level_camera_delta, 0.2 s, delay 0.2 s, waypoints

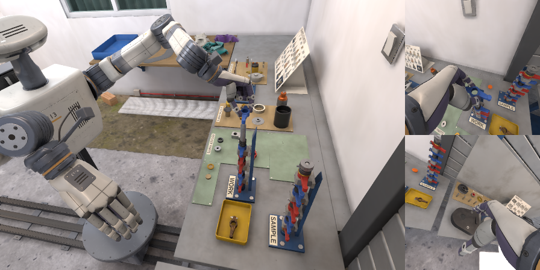R -221 429 257, 0 100 0, 88 0 -48, 96, tips 15 -12 123, 21 106 124, 4 106 125, -13 107 122, -28 104 102. L 93 437 583, 24 87 -44, -88 1 -47, 13, tips 16 -26 124, 15 -64 126, 7 -45 62, -10 -43 56, -22 -42 51. Camera 833, -6 67 74, 100 9 0

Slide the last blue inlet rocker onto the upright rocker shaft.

R501500501500500500500 L495504496500501500487t502481494i503518493m500500500r500500500l501501501
